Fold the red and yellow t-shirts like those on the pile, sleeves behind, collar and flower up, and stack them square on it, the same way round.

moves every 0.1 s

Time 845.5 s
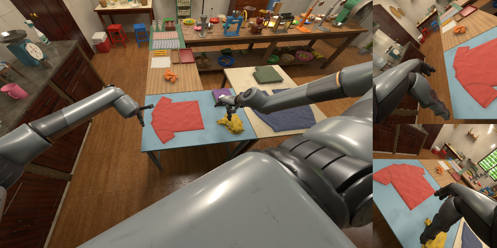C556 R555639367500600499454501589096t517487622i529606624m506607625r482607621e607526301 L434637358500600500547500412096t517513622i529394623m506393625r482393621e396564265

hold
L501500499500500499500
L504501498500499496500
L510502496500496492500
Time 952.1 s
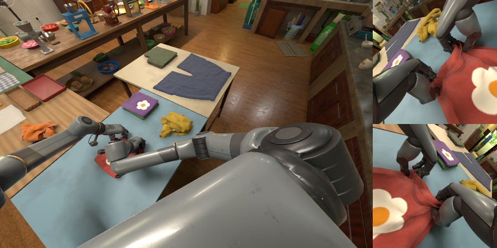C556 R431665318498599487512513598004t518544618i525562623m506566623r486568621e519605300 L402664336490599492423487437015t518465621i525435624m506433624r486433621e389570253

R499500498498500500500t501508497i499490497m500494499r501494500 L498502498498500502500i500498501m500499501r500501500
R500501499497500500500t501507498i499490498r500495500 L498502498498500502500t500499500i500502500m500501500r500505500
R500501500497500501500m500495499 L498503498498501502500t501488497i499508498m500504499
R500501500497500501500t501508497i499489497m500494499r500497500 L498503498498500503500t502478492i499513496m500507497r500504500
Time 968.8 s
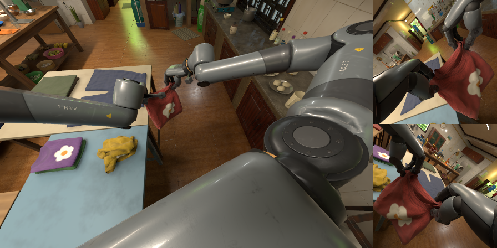C556 R484600373485598508414483547000t517544620i525561625m506559625r487553620e593532322 L455600351494599516530517406000t515455621i525441624m506441624r487446621e404513269

L498500499 B500500489
R498500500 B504500498
R498500500 L498500499 B515500501
B528500501
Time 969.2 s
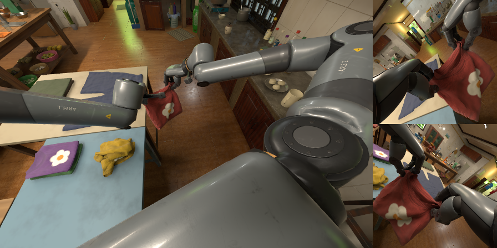C556 R483599374484598508414482547000t517544620i525561625m506559625r487553620e591533325 L454600352494598517529518406000t515455621i525441624m506441624r487446621e403513270

B539500501
B548500501
B555500500
B558500500
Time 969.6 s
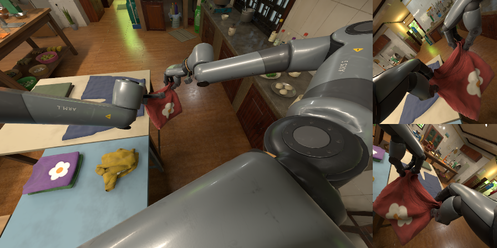C556 R483600373485599508414483547000t517544620i525561625m506559625r487553620e591532323 L454600351494599516530517406000t515455621i525441624m506441624r487446621e403513268

B557500500
B554500500
B548500500
B539500500
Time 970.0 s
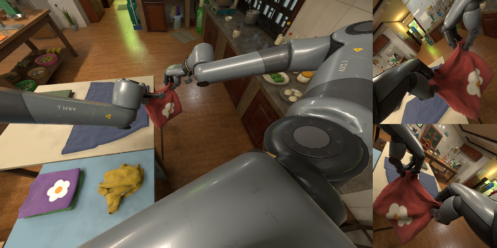C556 R484600373485599508414483547000t517544620i525561625m506559625r487553620e592532323 L455600351495599516530517406000t515455621i525441624m506441624r487446621e404513267

B527500500
R502497496501500500500 B515500500
B504500503
B499500510
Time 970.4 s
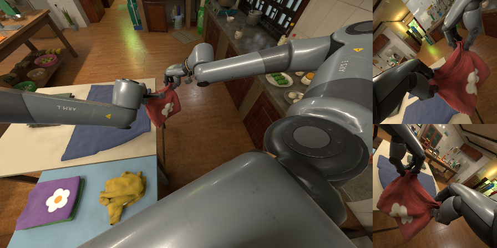C556 R484600373485599508413483547000t517544620i525561625m506559625r487553620e592532322 L455600351495599516530517406000t515455621i525441624m506441624r487446621e404513267

B499500522
R498500500 B500500535
L496501501 B500500546
B500500554
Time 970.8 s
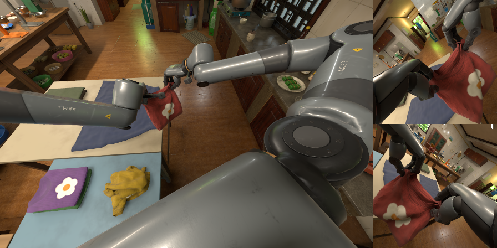C556 R483600373485598508414483547000t517544620i525561625m506559625r487553620e591533323 L454600351494599516530517406000t515455621i525441624m506441624r487446621e403513268

R498499498 B500500561
B500500567
L500499498 B500500573
B500500576
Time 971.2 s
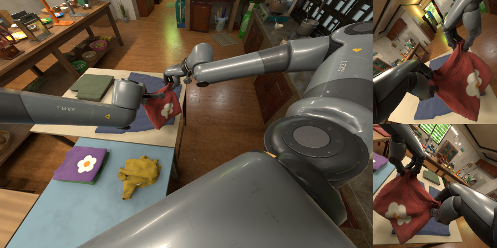C556 R483600373485598508414483547000t518544620i525561625m506559625r487553620e591533324 L454600351494598516529517406000t515455621i525442624m506441625r487446621e403513268

B500500578
R499500500 B500500578
B500500575
B500500572
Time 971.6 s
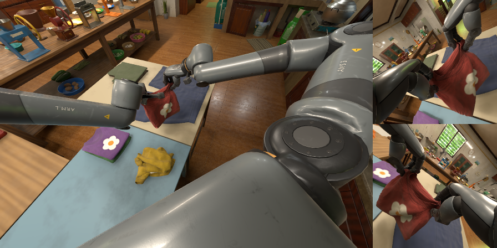C556 R483600373485599508413483547000t518544620i525561625m506559625r487553620e591533323 L454600351495599516529517406000t515455621i525442624m506441625r487446621e403513267

B500500566
L501500500 B500500559
B500500551
R502500500 L501500500 B500500542
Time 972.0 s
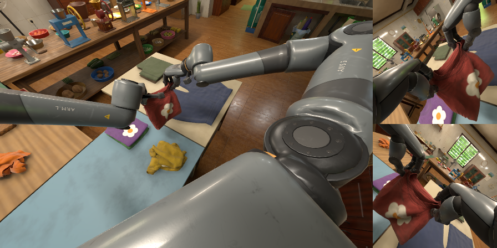C556 R483600373485599508413483547000t518544620i525561625m506559625r487553620e591533324 L454600351495599516529517406000t515455621i525442624m506441625r487446621e403513268

B500500531
B500500519
R502499500 L502499500 B500500509
B502500509
